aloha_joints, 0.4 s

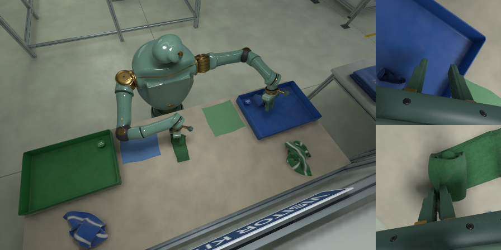R joints 89 21 -83 111 121 -119 55, 421 -37 62, -3 1 -100, 96 -26 -3, 7. L joints 135 94 -110 99 108 -95 53, 478 585 175, 40 13 -91, 33 -94 1, 36. Torso joints 231. Base. Camera 857 -163 1094, -42 19 -89, 34 94 4
[2.358, 1.637, -1.926, 1.725, 1.892, -1.649, 0.927, 0.33, 1.558, 0.362, -1.441, 1.943, 2.116, -2.076, 0.958, 0.06, 0.231, 0.000, 0.000, 0.000]

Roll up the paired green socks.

[2.358, 1.637, -1.926, 1.725, 1.892, -1.649, 0.927, 0.33, 1.569, 0.366, -1.393, 1.786, 2.259, -2.098, 0.794, 0.05, 0.231, 0.000, 0.000, 0.000]
